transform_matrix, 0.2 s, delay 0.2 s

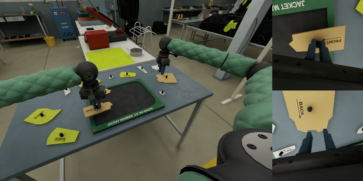R 724 -597 69, 0 0 -100, -96 27 0, 30. L 613 -81 66, 0 0 -100, 42 91 0, 12. Base. Camera 137 -47 528, 67 -38 -63, -49 -87 0
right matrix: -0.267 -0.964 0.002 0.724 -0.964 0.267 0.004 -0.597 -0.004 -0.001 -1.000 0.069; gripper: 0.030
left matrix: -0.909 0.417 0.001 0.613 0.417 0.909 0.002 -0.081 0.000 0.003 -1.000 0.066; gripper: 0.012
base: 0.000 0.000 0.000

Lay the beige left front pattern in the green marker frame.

right matrix: -0.121 -0.993 0.002 0.718 -0.993 0.121 0.005 -0.653 -0.005 -0.001 -1.000 0.044
left matrix: -0.888 0.459 0.000 0.569 0.459 0.888 -0.002 -0.118 -0.001 -0.002 -1.000 0.049; gripper: 0.000
